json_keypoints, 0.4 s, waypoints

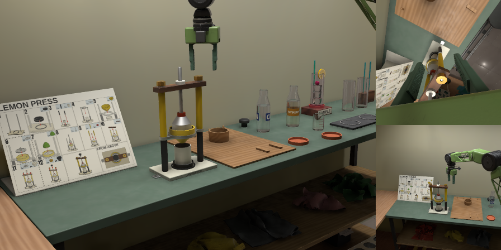R 902 41 327, 0 -2 -100, -100 1 0, 65. Base. Camera 626 1560 536, 21 -94 -25, -98 -21 -3
{"arm": {"points": [902.3, 43.7, 446.9, 944.9, 40.5, 326.9, 860.0, 41.1, 326.8]}, "base": [0.0, 0.0, 0.000]}

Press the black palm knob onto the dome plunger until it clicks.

{"arm": {"points": [886.6, -74.9, 363.7, 927.9, -87.0, 243.9, 843.2, -81.6, 244.3]}}
